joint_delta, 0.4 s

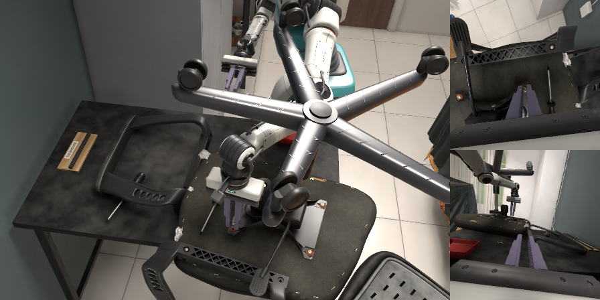R joints 12 22 -69 105 -54 6 -107, 301 184 844, 26 97 0, 97 -26 0, 18. L joints 32 73 -5 43 59 -98 24, 321 755 862, 0 0 -100, 93 -38 0, 11. Torso joints 333. Base. Camera 383 1456 1845, -4 -70 -72, -100 3 2

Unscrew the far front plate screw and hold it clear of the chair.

R524484474485589480422500 L511498495496495497503495 B500500500
